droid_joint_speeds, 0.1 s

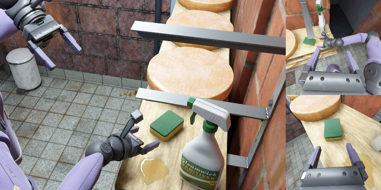R joints 6 79 -27 124 -164 28 61, 391 -240 1314, 87 23 -44, 25 -97 0, 68. L joints 104 8 -52 114 -98 79 43, 239 -139 1586, 30 -76 -57, -93 -37 0, 68. Torso joints 717. Camera 102 -690 1961, 39 63 -67, 85 -53 0

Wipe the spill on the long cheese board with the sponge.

[0.32, -0.32, -0.23, -0.26, 0.21, 0.02, -0.43, 0.00, 0.00, 0.00, 0.00, 0.00, 0.00, 0.00, 0.00, 0.01, 0.000]
